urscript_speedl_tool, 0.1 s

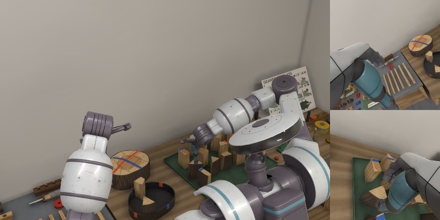R 145 1221 1554, 1 100 2, -3 -2 100, 58, tips 22 18 153, 30 97 154, 6 97 154. L -253 853 1062, 0 100 0, 52 0 -85, 119, tips 21 14 152, 30 -130 154, 6 -130 154. Base. Camera 1368, -1 52 86, 100 1 0

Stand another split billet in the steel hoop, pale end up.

speedl(in_tool([0.001, 0.005, 0.105, 0.00, 0.00, 0.00]), a=5) # right
rq_move(130) # right
set_thumb([0.000, 0.000, 0.000]) # right
set_index([0.000, 0.000, 0.000]) # right
set_middle([0.000, 0.000, 0.000]) # right
speedl(in_tool([0.000, 0.000, 0.000, 0.00, 0.00, 0.00]), a=5) # left
rq_move(0) # left
set_thumb([0.000, 0.000, 0.000]) # left
set_index([0.000, 0.000, 0.000]) # left
set_middle([0.000, 0.000, 0.000]) # left
set_base([0.000, 0.000, 0.00])
